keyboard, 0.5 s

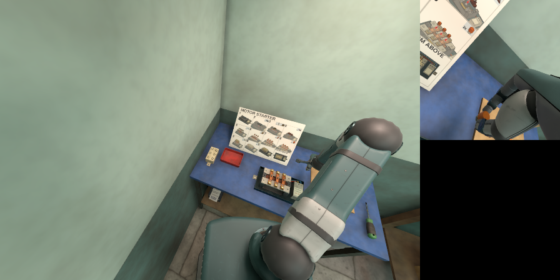R 575 815 450, 9 99 -4, 59 -2 80, 4, tips 15 33 124, 16 58 125, 6 45 62. Base. Camera 956, 0 78 63, 100 0 0

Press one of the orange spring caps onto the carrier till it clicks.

> a116 r1 s25 q8 x4
